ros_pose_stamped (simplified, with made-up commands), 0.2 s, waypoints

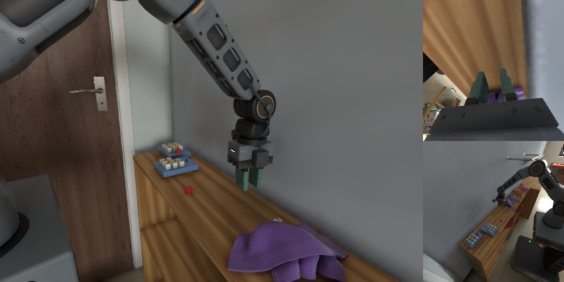R 549 -89 78, 0 1 -100, 96 -28 0, 26. Base. Camera 164 -386 318, 63 72 -28, 75 -66 2
pose: {position: {x: 0.5488, y: -0.0890, z: 0.0777}, orientation: {x: -0.801, y: -0.599, z: -0.003, w: 0.001}}
gripper: {position: 0.0260}
base: {forward: 0.0000, left: 0.0000, turn_left: 0.000}

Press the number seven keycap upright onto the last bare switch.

pose: {position: {x: 0.5588, y: -0.1427, z: 0.0654}, orientation: {x: -0.808, y: -0.589, z: -0.001, w: 0.000}}
